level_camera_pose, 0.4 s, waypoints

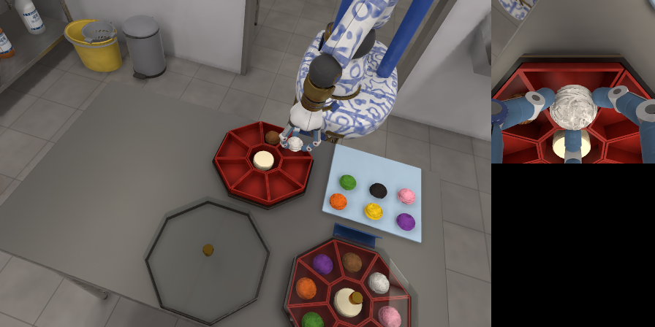R 196 692 553, -7 100 -4, -8 -4 -100, 42, tips 0 -29 147, 25 15 147, -25 15 147. Base. Camera 757, 6 83 56, 100 -7 0
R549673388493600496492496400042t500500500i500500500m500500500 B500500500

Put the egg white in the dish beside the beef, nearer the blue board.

R549677389492600495493495400027t500505498i493496498m507495498
